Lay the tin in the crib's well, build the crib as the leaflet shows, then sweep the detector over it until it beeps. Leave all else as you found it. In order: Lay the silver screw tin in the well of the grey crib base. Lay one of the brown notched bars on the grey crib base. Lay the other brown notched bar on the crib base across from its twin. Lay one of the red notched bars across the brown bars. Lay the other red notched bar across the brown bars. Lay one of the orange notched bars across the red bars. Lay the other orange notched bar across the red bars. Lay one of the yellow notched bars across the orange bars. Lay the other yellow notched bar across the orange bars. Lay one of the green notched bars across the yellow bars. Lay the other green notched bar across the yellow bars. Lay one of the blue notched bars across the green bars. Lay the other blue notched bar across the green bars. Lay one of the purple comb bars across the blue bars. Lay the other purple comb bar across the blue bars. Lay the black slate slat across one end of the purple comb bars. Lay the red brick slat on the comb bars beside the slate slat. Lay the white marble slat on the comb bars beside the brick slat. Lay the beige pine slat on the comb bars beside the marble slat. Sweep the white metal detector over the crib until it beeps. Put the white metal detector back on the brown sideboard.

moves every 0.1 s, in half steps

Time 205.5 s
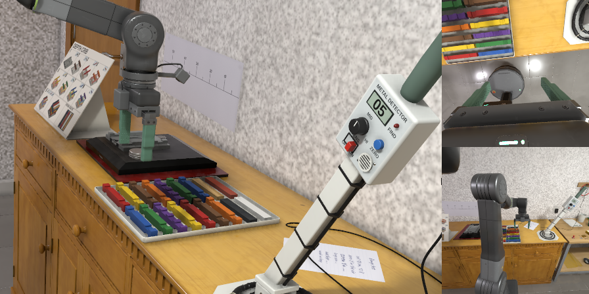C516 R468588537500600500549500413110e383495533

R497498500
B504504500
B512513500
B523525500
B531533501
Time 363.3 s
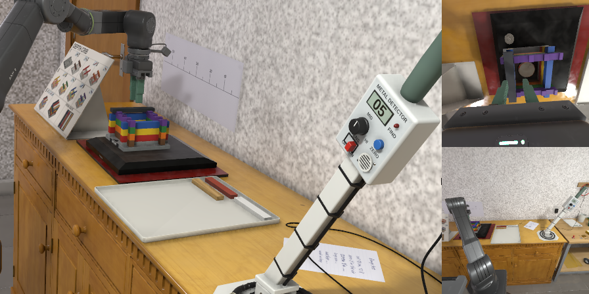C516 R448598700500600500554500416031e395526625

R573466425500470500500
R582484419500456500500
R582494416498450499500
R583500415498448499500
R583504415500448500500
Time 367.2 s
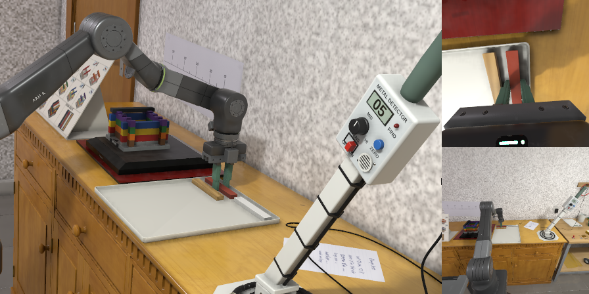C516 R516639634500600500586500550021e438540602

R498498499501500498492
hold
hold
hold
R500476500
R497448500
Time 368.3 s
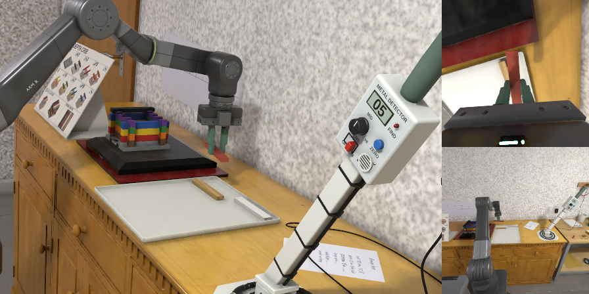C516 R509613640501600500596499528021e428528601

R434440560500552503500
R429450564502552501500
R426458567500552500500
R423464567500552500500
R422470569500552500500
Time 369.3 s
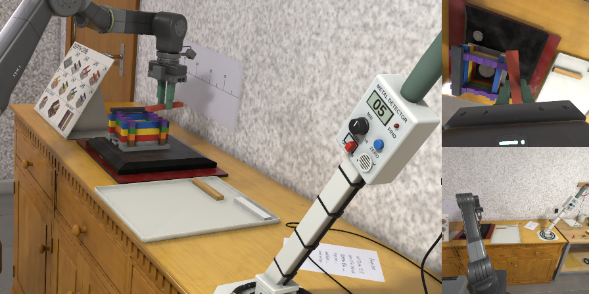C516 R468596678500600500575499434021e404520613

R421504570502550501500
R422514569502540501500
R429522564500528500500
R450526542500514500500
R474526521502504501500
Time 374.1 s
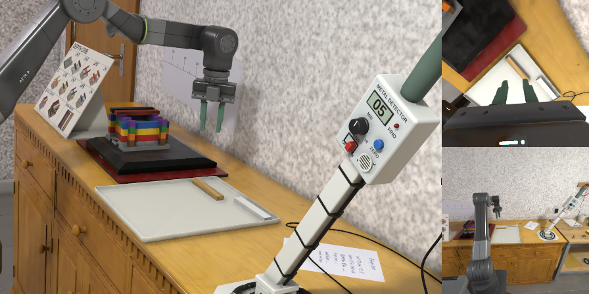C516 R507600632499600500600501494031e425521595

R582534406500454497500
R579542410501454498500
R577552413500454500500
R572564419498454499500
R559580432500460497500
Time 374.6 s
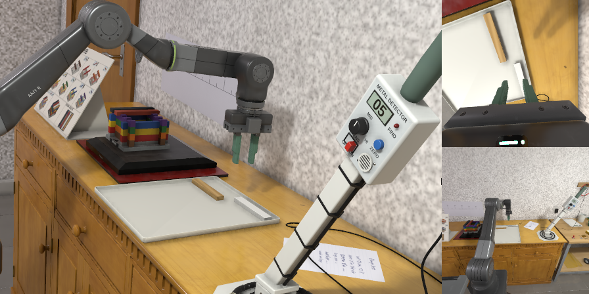C516 R529613608499600500593501537031e441533587

R545586448501468498500
R526572469500482500500
R509550489
R500524497500500497500
hold
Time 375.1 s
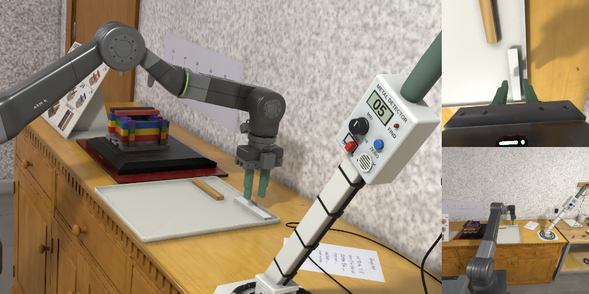C516 R536630600500600500586500551031e449543585

hold
hold
R499498502
hold
R497504500
R496516502
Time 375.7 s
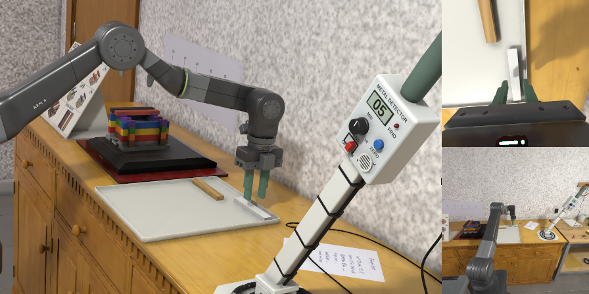C516 R536631600500600500586500551031e449543585

R496526502
R497532500
R497532500
R497524500
R500512500500498500484
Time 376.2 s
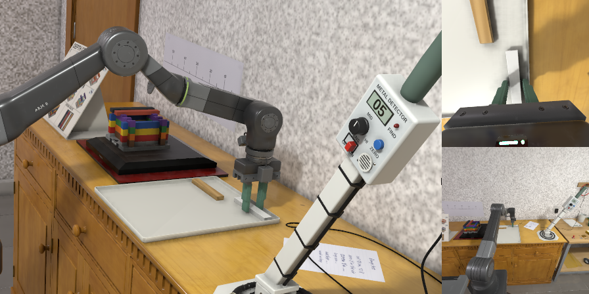C516 R536638601500600500586500551031e451545586

hold
R498498499500500500500
hold
R497498500
hold
R497498500500500500492
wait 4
R496498502
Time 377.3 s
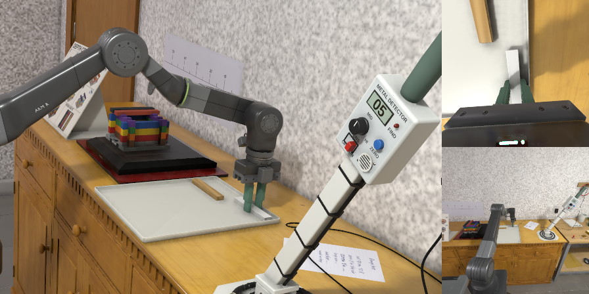C516 R536639601500600500586500551021e451546586

hold
hold
hold
R497476500
R496448502
R490416510501506498500
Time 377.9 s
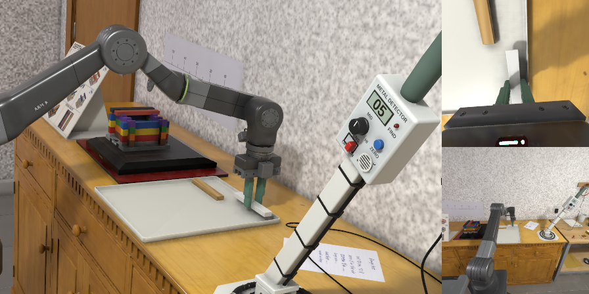C516 R536634601500600500586500551021e449544585

R476400522500514500500
R456400542500528500500
R440414562500542500500
R428428574499546502500
R422442579499546502500
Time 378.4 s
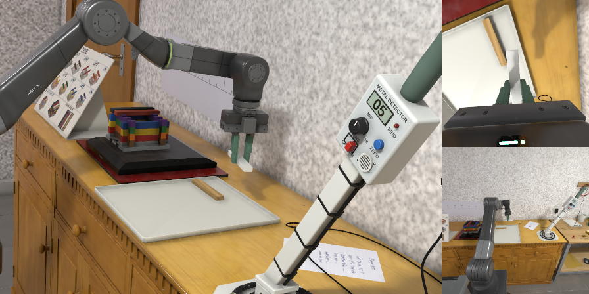C516 R523610614500600500597500524021e436529589

R420452582500548500500
R418458584502548501500
R417466585502548501500
R416472587500548500500
R415476588500548500500
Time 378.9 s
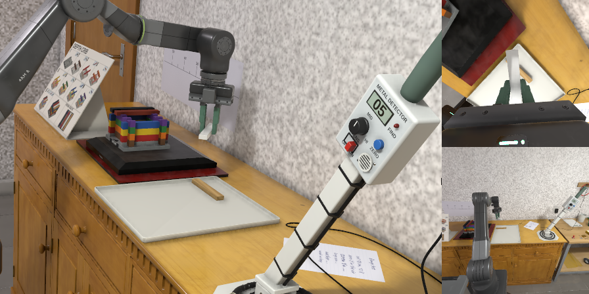C516 R501600637501600500598499479021e421519597

R415478588502546501500
R416482587502546501500
R414488586500548500500
R413492587500548500500
R415494588502548501500
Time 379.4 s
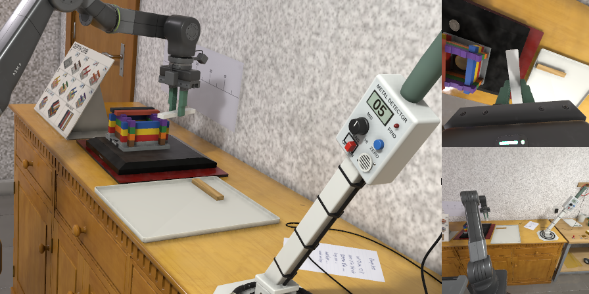C516 R478596662501600500579499438021e408516605

R415498588502548501500
R416506587502546501500
R420514582502534501500
R428520574500522500500
R449526549500512500500
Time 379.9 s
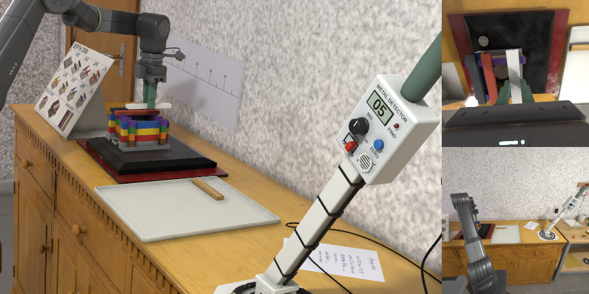C516 R458599684500600500553500415021e399520616

R473524525
R490514507
hold
hold
hold
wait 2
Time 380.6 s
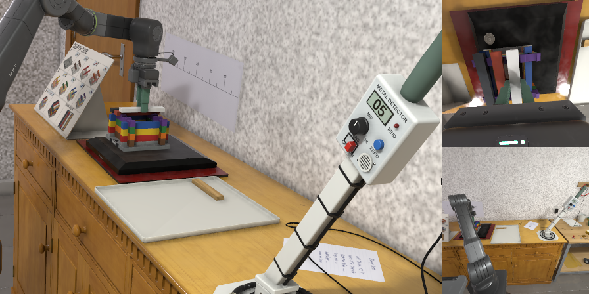C516 R453603689500600500551500414021e397521619

R502496494
hold
hold
hold
R498504496
R498510496
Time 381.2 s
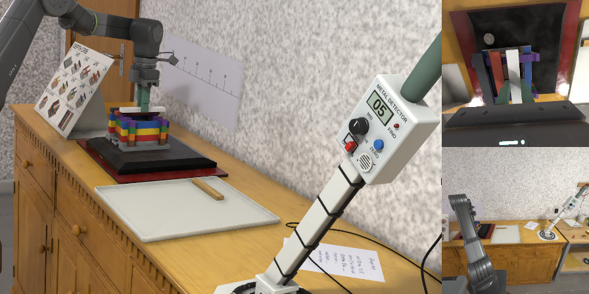C516 R453603689500600500551500414021e398521618

R500512497
R500510497
R500508497
R500506497
R500504497
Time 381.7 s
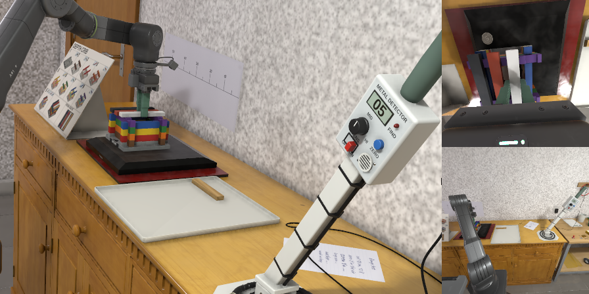C516 R453607689500600500551500414021e398522619

R500502497
hold
hold
hold
R497498498501500498510
R497498498501500498504
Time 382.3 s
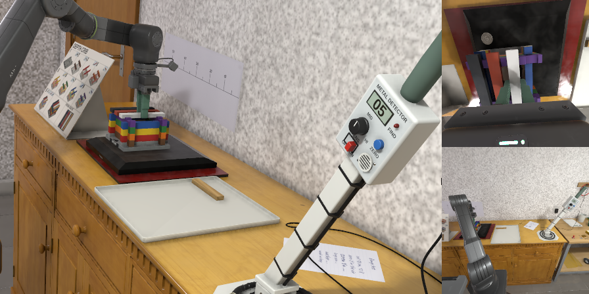C516 R453607689500600500551500414021e398522619

hold
R500498497
hold
hold
hold
hold
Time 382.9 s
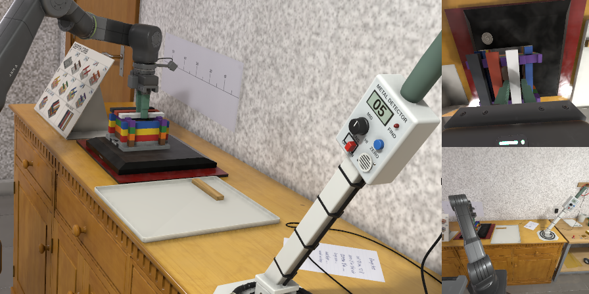C516 R453607689501600500551500414025e398521619

R500472497
R503446492500498500506
R526438467502488501500
R552448439500478500500
R567468423500464500500
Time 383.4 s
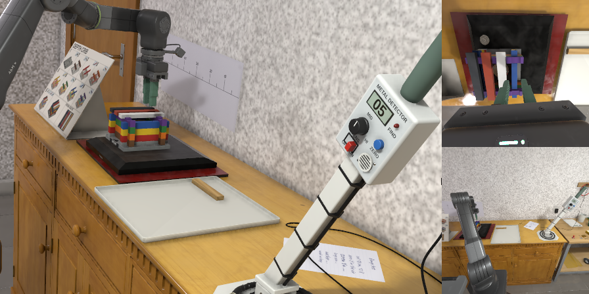C516 R461595680501600500561500421031e399518613

R569486419500450500500
R570498418500444500500
R572504419500444500500
R570510418498444499500
R570516418498442499500
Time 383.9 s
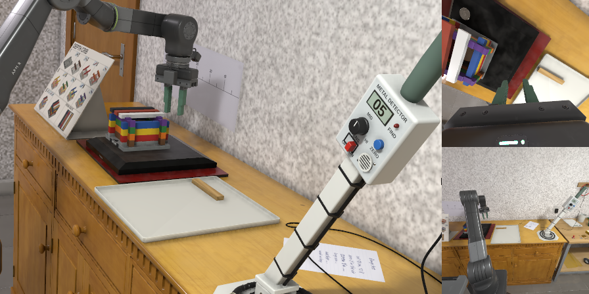C516 R480596658500600500592500462031e408515604

R568522421500442500500
R567530423500444500500
R566538424498444499500
R563546427498444499500
R558558434501444498500
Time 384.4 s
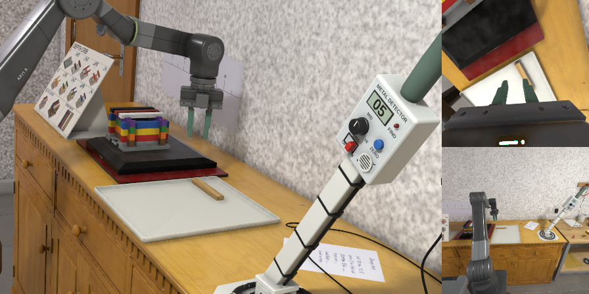C516 R499607638500600500599500515031e419519598

R551570441501444498500
R538582454498448499500
R528588466498454499500
R515574481500472500500
R504550491501490498500
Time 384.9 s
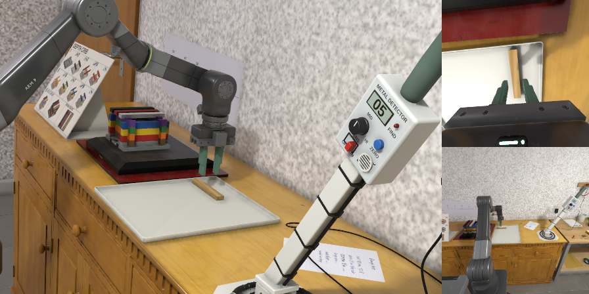C516 R507628629499600500586500551031e430527597

R500522497
R498506499
R498498499500500500500
hold
R498500499
R497510500
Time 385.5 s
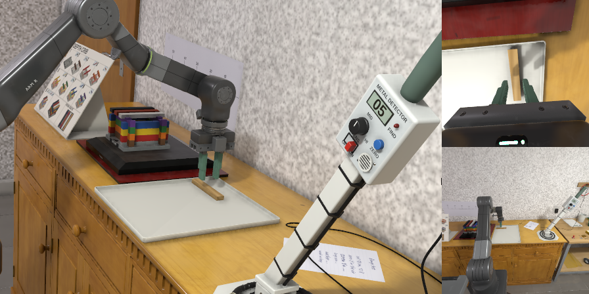C516 R507631629500600500586500551031e431528597

R497520500
R500530500
R498532499
R498528499
R498518499500500500484
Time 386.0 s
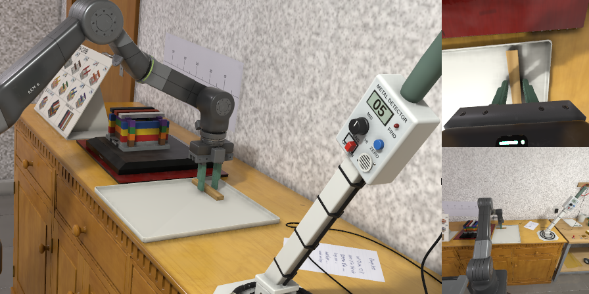C516 R507638629500600500586500551031e433531599

hold
R498500499
hold
hold
hold
hold
R498498499500500500492
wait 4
R497500500
hold
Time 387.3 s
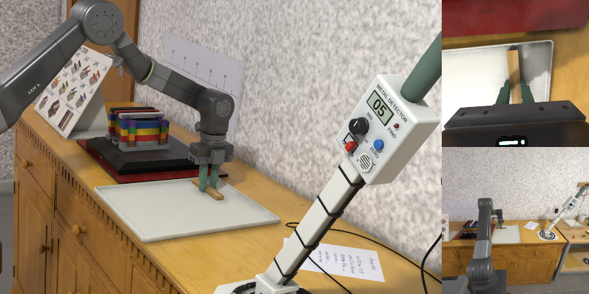C516 R507639629500600500586500551021e433532599

R497500500
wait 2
R498476499
R497450500
R494420505501510498500
R487406510500522500500
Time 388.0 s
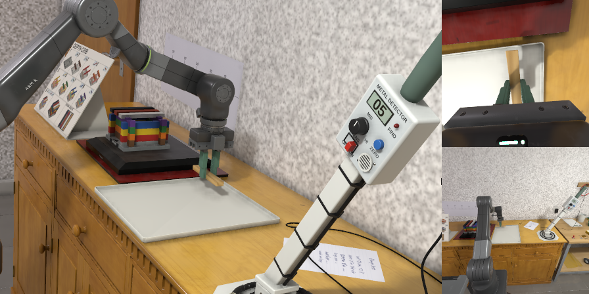C516 R506627630500600501589499546021e430528598

R478408519500534500500
R470420530500544500500
R462430539500550500500
R456440544500552500500
R449448549500552500500
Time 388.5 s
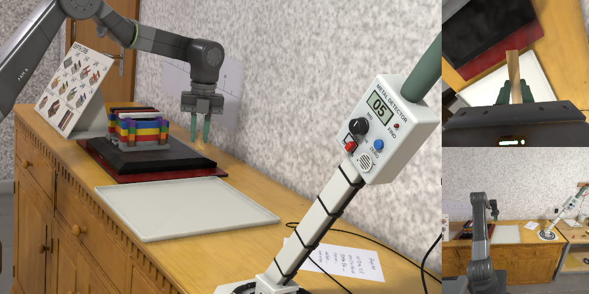C516 R497607640501600500600499504021e420519597

R446454554500552500500
R445460556502552501500
R443468557502552501500
R441474558502552501500
R439478559500552500500
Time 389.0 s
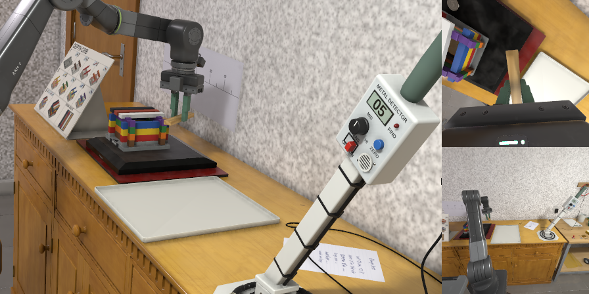C516 R481598656501600500590500456021e410515602

R441484561500552500500
R440488562502552501500
R438494561502552501500
R438500561500550500500
R438512561500540500500
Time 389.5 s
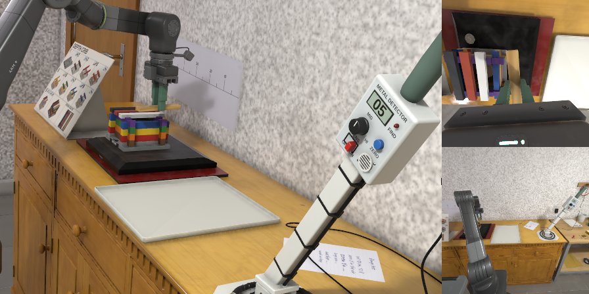C516 R465597674501600500559499419021e402515608

R442522559502530501500
R458528541502516501500
R478528519
R492516504
hold
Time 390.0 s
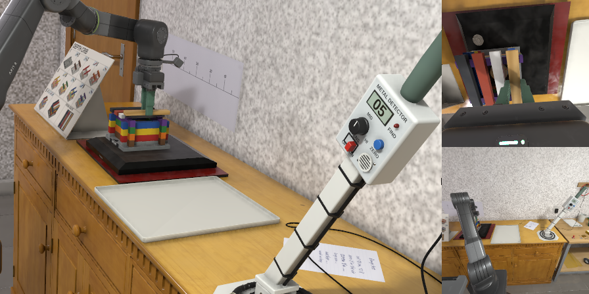C516 R457603682500600500551500414021e399518614

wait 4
R501498496
hold
hold
hold
R498506499
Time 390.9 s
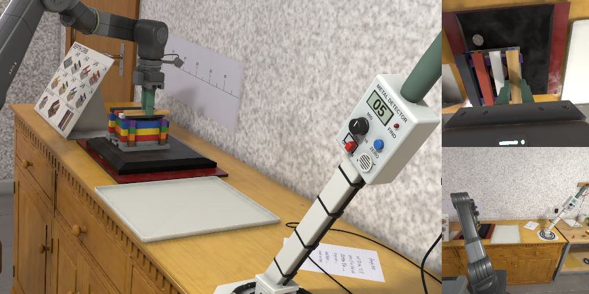C516 R457603681500600500551500414021e399518614

R497512500
R497512498
R498508496
R500506497
R501508498
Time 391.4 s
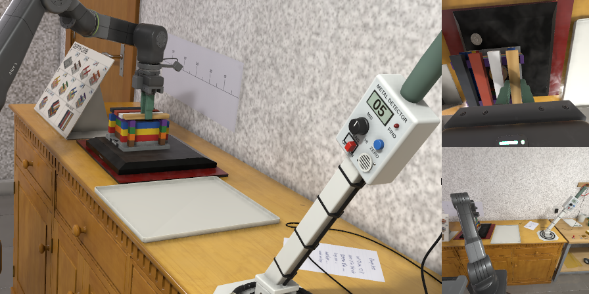C516 R457606682500600500551500414021e399519615

R500506497
R498508499
hold
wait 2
R498500499500500500510
R498500499500500500504
